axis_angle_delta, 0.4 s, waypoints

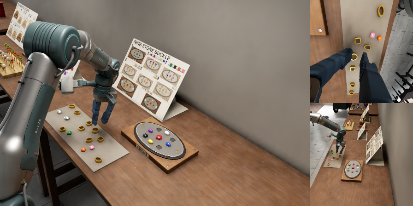R 556 246 89, -21 9 -97, -88 42 23, 25. Base. Camera -77 -452 785, 71 46 -54, 58 -81 7

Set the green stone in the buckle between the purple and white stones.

position: -6.4 9.9 -3.2; rotation: 0.02 0.01 1.00 18.5
base: 0.0 0.0 0.0
